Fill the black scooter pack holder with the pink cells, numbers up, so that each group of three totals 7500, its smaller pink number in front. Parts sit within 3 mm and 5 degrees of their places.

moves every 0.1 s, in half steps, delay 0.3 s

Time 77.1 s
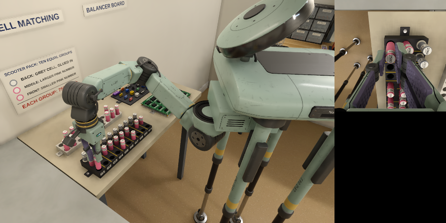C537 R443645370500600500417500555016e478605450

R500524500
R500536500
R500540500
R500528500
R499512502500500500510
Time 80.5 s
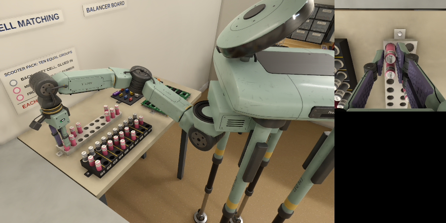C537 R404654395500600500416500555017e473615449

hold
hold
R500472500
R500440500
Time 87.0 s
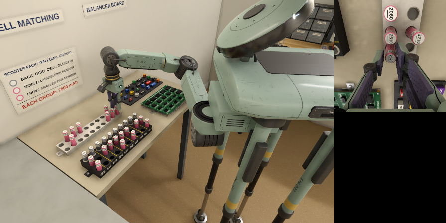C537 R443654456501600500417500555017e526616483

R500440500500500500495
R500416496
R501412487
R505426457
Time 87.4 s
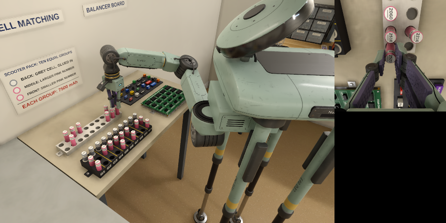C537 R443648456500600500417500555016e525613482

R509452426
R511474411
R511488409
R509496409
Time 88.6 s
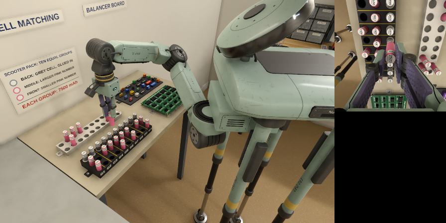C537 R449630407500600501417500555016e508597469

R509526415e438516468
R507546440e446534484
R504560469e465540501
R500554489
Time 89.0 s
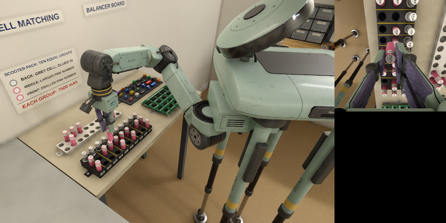C537 R451633389500600501417500555016e499597463

R501536498
R499518502
hold
hold
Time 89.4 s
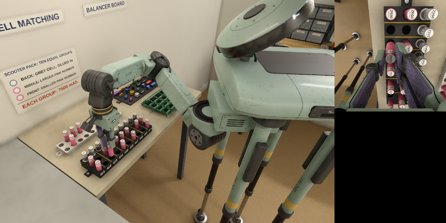C537 R451644383500600500417500555016e490603462

hold
R500510500
R500522500
R500534500
R500540500
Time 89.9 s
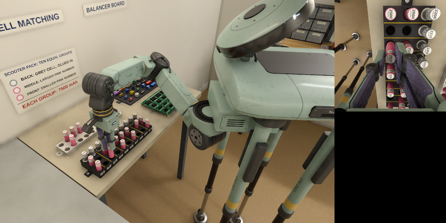C537 R451646383500600500417500555016e490604462

R502528501
R500512500500500500510
R500504500500500500506
hold
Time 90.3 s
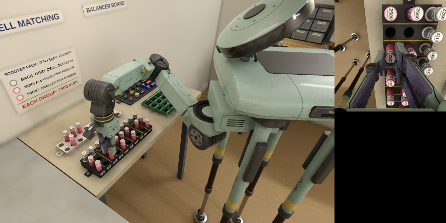C537 R451653383500600500417500555016e490608464

hold
hold
hold
R500470500
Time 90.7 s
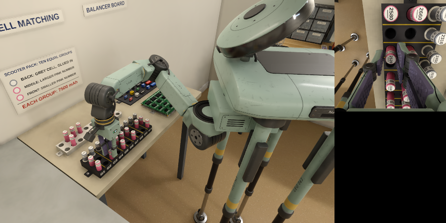C537 R451654383500600500417500555022e490608464

R495444502
R468442519
R440458540500500500505
R423478551
R420494552
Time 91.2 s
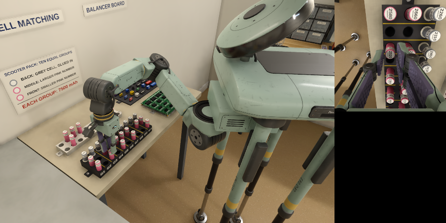C537 R450646384500600500416500555022e490605462

R420502552
R420504552
R420506553
R420508553
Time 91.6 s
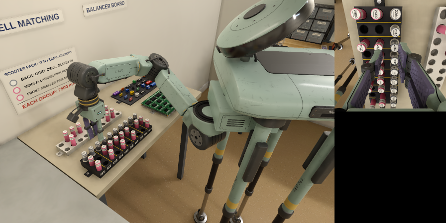C537 R436642393501600500417501555027e489606462

R420510552
R423512551
R436520541
R456524527
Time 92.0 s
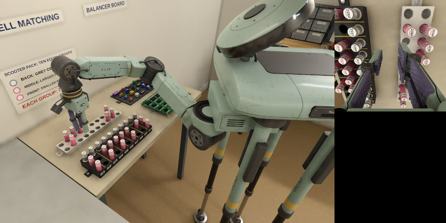C537 R419643405501600499417501555027e485609460

R477516514
hold
R500502500
hold
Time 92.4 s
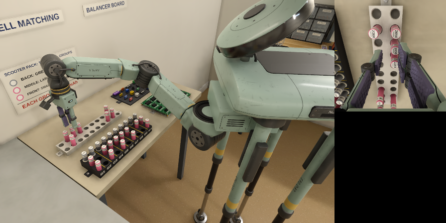C537 R405647414501600500417501555027e480612456

R500504500
R498522499
R498542499500500500486
R500534500
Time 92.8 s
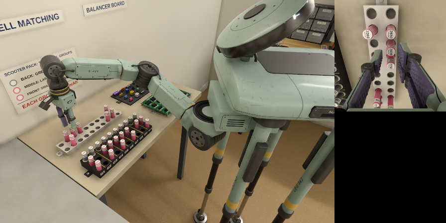C537 R404647414500600500417500555027e480612457

R502516501
hold
hold
hold
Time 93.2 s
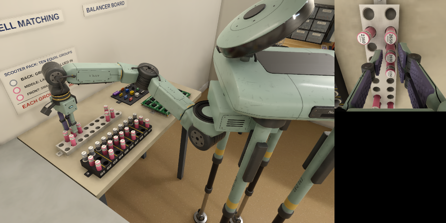C537 R404654414501600500417500555024e480615458

R498502499500500500495
hold
hold
hold
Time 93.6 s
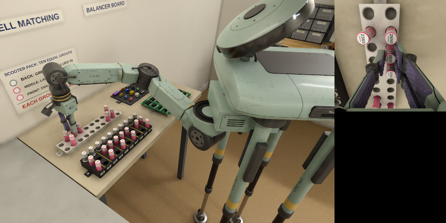C537 R404654414500600500417500555016e480615458

R500472500
R500440500
R503416497
R510412491
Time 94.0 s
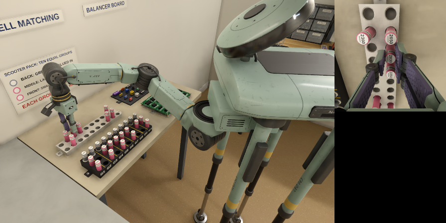C537 R404652414500600500417500555016e480614457

R531428472
R553450450
R562472443
R559488446
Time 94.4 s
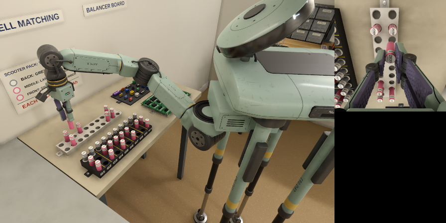C537 R406636413500600500417500555016e480608454

R556498447
R556500447
R558502448
R557506446
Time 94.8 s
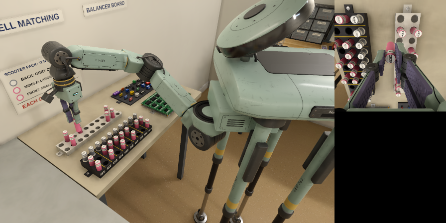C537 R419631401500600500416499555016e483602454

R560516443
R560526444
R545544460
R524560479
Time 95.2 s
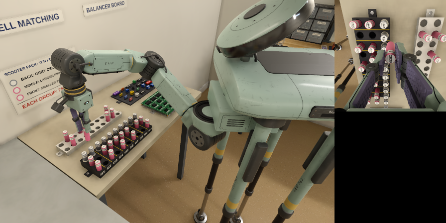C537 R433632387500600501417500555016e485600455

R507554494
R501540498
R500520500
hold
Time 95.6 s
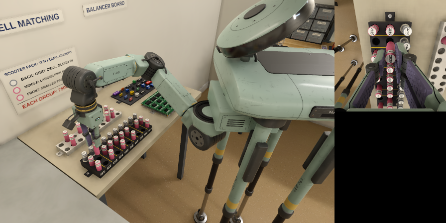C537 R440643382500600500417500555016e485603457

hold
hold
R500510500
R500522500
R500534500
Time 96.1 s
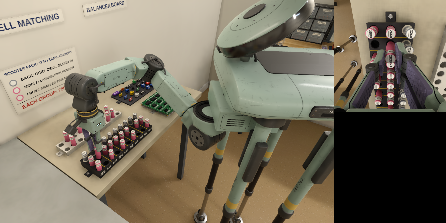C537 R440646382500600500417500555016e485605457

R500540500
R500530500
R500512500500500500510
R500502500500500500506
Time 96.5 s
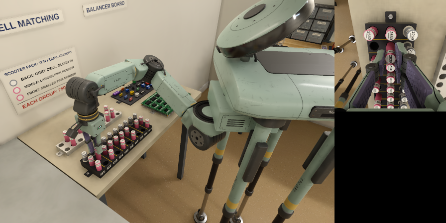C537 R440651382500600500416500555016e484607458

hold
hold
hold
R500500500
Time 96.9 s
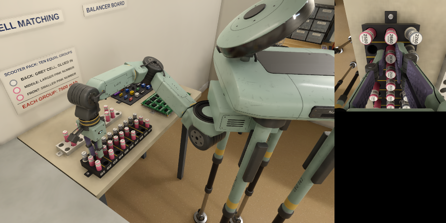C537 R440654382500600500416500555022e484608459

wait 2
R500472500
R494444504
R467442521
R440460540500500500505
R420478552
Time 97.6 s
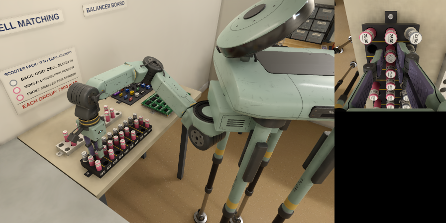C537 R439652382500600500416500555022e484607458

R415496554
R414508556
R417516555
R432524545
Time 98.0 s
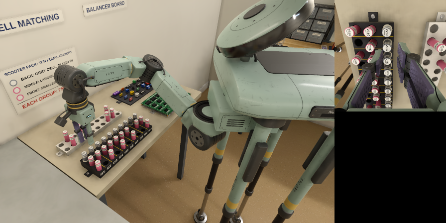C537 R426642391501600500417501555027e482606456

R456526529
R477516514
hold
R500502500
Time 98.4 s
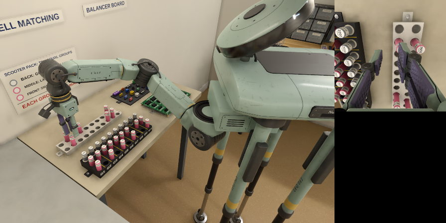C537 R410646401501600500417501555027e478610454

hold
R500504500
R500524500
R500542500500500500486
